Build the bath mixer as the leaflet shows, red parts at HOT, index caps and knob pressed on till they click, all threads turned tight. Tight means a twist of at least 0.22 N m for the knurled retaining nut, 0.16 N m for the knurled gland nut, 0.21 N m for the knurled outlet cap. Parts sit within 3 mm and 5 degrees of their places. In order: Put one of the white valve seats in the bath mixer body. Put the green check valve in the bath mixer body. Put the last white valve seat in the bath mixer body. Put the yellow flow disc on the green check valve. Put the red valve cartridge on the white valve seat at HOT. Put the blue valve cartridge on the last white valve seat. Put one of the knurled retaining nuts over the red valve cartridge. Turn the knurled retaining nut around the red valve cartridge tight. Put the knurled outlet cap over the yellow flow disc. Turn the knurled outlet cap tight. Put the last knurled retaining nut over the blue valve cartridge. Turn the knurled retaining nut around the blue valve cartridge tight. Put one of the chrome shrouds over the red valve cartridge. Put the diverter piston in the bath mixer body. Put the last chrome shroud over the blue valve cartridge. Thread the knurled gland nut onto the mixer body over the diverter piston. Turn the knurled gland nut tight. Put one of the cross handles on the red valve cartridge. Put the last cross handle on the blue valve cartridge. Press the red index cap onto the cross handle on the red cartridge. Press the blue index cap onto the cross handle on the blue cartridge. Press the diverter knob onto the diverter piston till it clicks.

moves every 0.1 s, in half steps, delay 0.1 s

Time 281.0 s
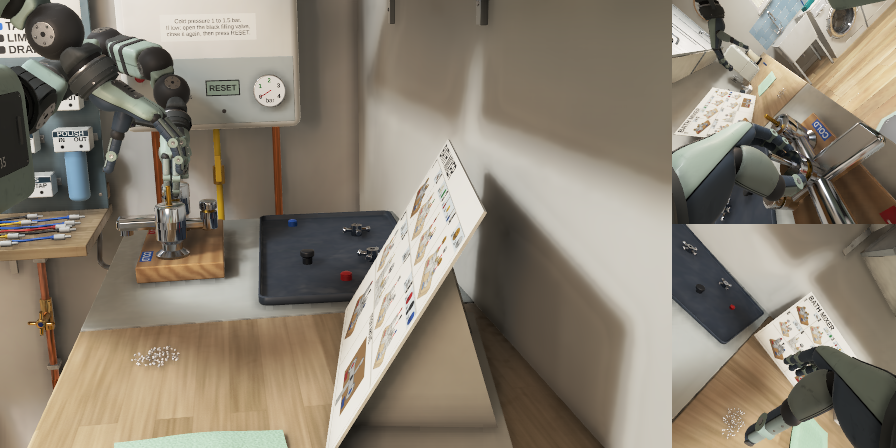C515 R438546497501600500600499499081t513490603i518589604m503590605r489590602e378488443 L424576593496600493473506596028t512482604i519441605m505441605r492464547e377513671

hold
hold
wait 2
L498500500498530498500t501489498i500505499m500505499
L498500500498562496500
L498500500498586494500
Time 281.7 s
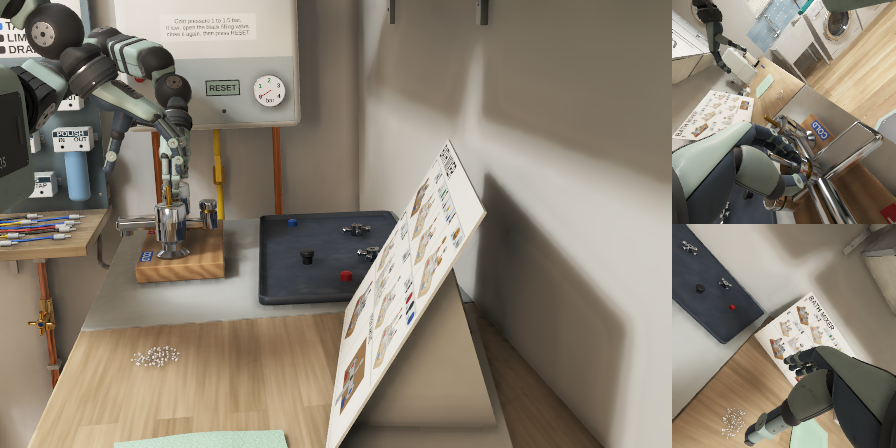C515 R438546497501600500600499499081t513490603i518589604m503590605r489590602e378488443 L424576593496600493482506598028t513481605i519441605m505441605r492464547e379512670

L498500502496602494500
L498500502496608494500m500506498
L498500502496608492500t500488497i499507498m500507497
L498500502496608492500t500487496i499508498m500508497
L498500500496606492500t500489498i499506499m500506498
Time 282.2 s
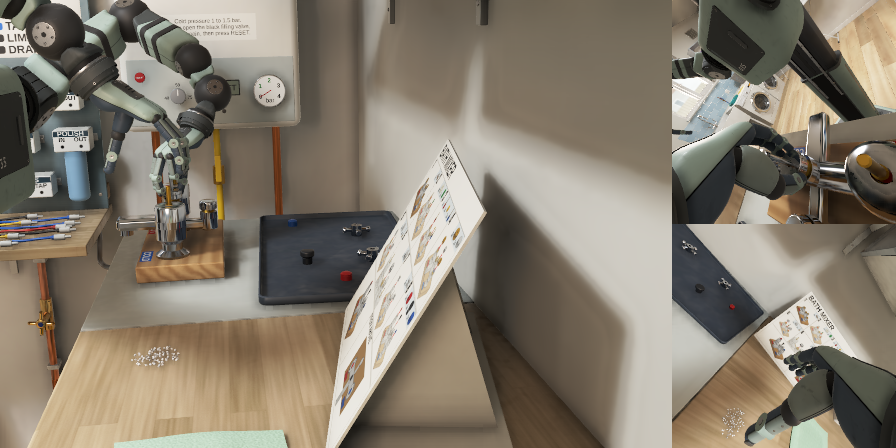C515 R438546496500600500600500499081t513490603i518589604m503590605r489590602e378488443 L424576593496600493568507573028t513481605i520441605m505440605r492464547e398497651

L500500500498588494500t500496500i500502500m500502500e528424346
L500500500498568494500t501500500i500499500m500499500e502426336
L498500502500526496500t500501500i500499500e492456396
L498500504500472500500i500499500m500499500
L498500506500430504500t499501500i500499500m500499500
